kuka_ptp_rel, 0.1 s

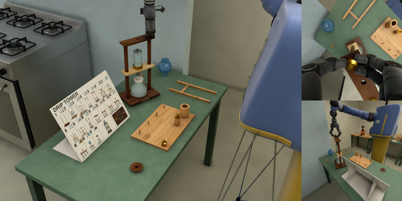R joints 112 44 -111 95 -83 12 16, 817 -342 396, 2 -3 -100, -55 84 -4, 16, tips 0 -22 159, 15 16 159, -15 17 159. Torso joints 747. Base. Camera 12 1191 1136, 38 -73 -57, -89 -46 0

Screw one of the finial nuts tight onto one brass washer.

PTP_REL {A1 -0.48, A2 0.40, A3 0.87, A4 0.21, A5 -0.24, A6 -0.50, A7 7.18}
GRIP(0.9)
